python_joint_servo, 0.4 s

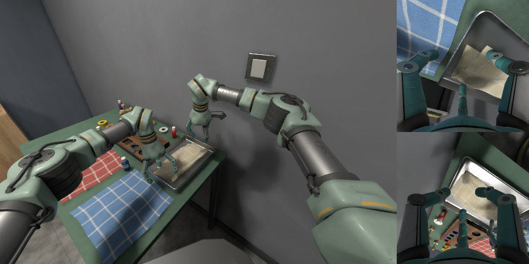R joints 96 28 -91 69 -131 108 62, 650 -226 119, 17 -8 -98, -54 82 -16, 54, tips 0 -35 147, 31 18 146, -30 17 147. L joints 86 2 -90 50 -114 109 17, 569 -24 32, -21 -13 -97, 97 6 -21, 100, tips 0 57 147, 50 -29 146, -50 -29 146. Torso joints 260. Base. Head -19 35. Camera 111 -30 533, 78 -26 -57, -32 -95 0
right.servo_j([1.668, 0.497, -1.587, 1.208, -2.280, 1.880, 1.087])
right.gripper.move(0.054)
right.move_thumb(0.000, -0.035, 0.147)
right.move_index(0.031, 0.018, 0.146)
right.move_middle(-0.030, 0.017, 0.147)
left.servo_j([1.499, 0.026, -1.569, 0.868, -1.991, 1.894, 0.300])
left.gripper.move(0.100)
left.move_thumb(0.000, 0.057, 0.147)
left.move_index(0.050, -0.029, 0.146)
left.move_middle(-0.050, -0.029, 0.146)
torso.move(0.260)
base.move(0.000, 0.000, 0.000)
head.move(-0.327, 0.604)

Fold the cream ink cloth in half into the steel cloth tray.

right.servo_j([1.667, 0.495, -1.587, 1.204, -2.279, 1.879, 1.085])
right.move_middle(-0.030, 0.018, 0.147)
left.servo_j([1.494, 0.022, -1.571, 0.854, -1.990, 1.890, 0.291])
left.move_thumb(0.000, 0.059, 0.147)
left.move_middle(-0.050, -0.029, 0.147)
